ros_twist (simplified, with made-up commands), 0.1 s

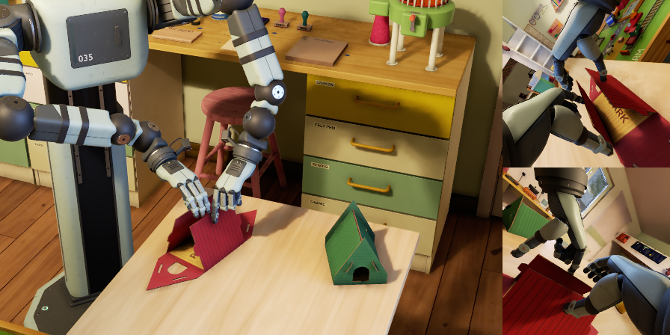R 523 69 109, 45 18 -88, 88 8 46, 60, tips 13 3 105, 18 76 105, 3 75 105, -10 76 102. L 527 137 88, 3 -5 -100, -51 86 -6, 55, tips 12 7 104, 13 -86 104, 5 -37 62, -8 -34 55. Base. Camera 1829 -471 1046, -77 39 -51, 45 89 1

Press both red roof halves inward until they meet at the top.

right_twist: {linear: {x: 0.008, y: 0.001, z: -0.020}, angular: {x: -0.01, y: 0.10, z: 0.09}}
right_gripper: {position: 0.059}
right_thumb: {thumb_x: 0.000, thumb_y: 0.000, thumb_z: 0.000}
right_index: {index_x: 0.000, index_y: 0.000, index_z: 0.000}
right_middle: {middle_x: 0.000, middle_y: 0.000, middle_z: 0.000}
right_ring: {ring_x: 0.000, ring_y: 0.000, ring_z: 0.000}
left_twist: {linear: {x: -0.010, y: 0.001, z: -0.010}, angular: {x: 0.00, y: 0.00, z: 0.00}}
left_gripper: {position: 0.054}
left_thumb: {thumb_x: 0.000, thumb_y: 0.000, thumb_z: 0.000}
left_index: {index_x: 0.000, index_y: 0.021, index_z: 0.000}
left_middle: {middle_x: 0.000, middle_y: 0.000, middle_z: 0.000}
left_ring: {ring_x: 0.000, ring_y: 0.000, ring_z: 0.000}
cmd_vel: {linear: {x: 0.000, y: 0.000}, angular: {z: 0.00}}
